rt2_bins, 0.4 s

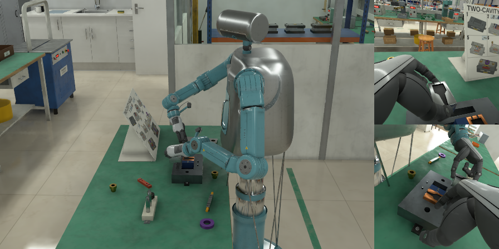R 323 -121 101, -34 -1 -94, 1 100 -1, 34, tips 15 13 124, 15 80 126, 6 43 74. L 360 51 111, 8 -72 -69, -99 -11 0, 33, tips 15 -14 124, 15 -80 126, 6 -45 63. Base. Camera 197 1816 983, 6 -93 -38, -100 -6 -1

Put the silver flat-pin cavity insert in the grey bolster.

0 128 128 128 128 128 128 163 128 128 128 128 128 128 128 128 128 90 124 118 128 128 110 209 128 128 128 128 128 128 128 128 128 128 128 128
